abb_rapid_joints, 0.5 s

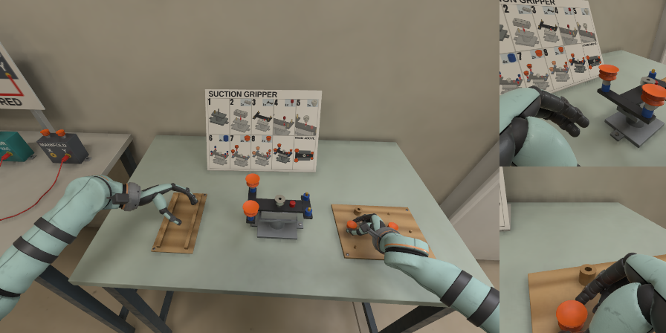R joints 16 53 -38 104 20 -52 127, 497 -279 32, 40 48 -78, 77 -64 1, 18, tips 12 18 104, 13 61 105, 5 37 62. L joints 17 47 -14 103 110 -68 33, 439 187 151, -26 -72 -65, -94 34 0, 55, tips 12 -6 105, 18 -73 106, 3 -73 106. Torso joints 340. Base. Camera 98 5 626, 73 4 -68, 6 -100 0
T_ROB_R: MoveAbsJ [15.9,53.0,-38.2,103.7,19.8,-52.4,127.2], vmax, fine, tool0;
T_ROB_R: g_MoveTo 18.2;
T_ROB_R: Set_thumb [12.5,17.7,104.0];
T_ROB_R: Set_index [12.7,60.5,105.4];
T_ROB_R: Set_middle [5.3,36.6,62.2];
T_ROB_L: MoveAbsJ [17.5,47.4,-14.3,102.6,110.4,-67.8,32.8], vmax, fine, tool0;
T_ROB_L: g_MoveTo 55.0;
T_ROB_L: Set_thumb [12.4,-5.7,104.8];
T_ROB_L: Set_index [17.7,-73.3,105.8];
T_ROB_L: Set_middle [3.0,-73.3,105.6];
Set_torso [340.2];
Set_base [0.0,0.0,0.0];

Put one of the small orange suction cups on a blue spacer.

T_ROB_R: g_MoveTo 0.0;
T_ROB_R: Set_thumb [12.5,21.5,104.0];
T_ROB_R: Set_index [12.8,52.4,105.4];
T_ROB_R: Set_middle [5.2,36.6,62.7];
T_ROB_L: Set_thumb [12.5,-5.4,104.8];
T_ROB_L: Set_index [17.7,-73.4,105.8];
T_ROB_L: Set_middle [3.0,-73.5,105.6];
Set_base [-0.1,0.0,0.0];
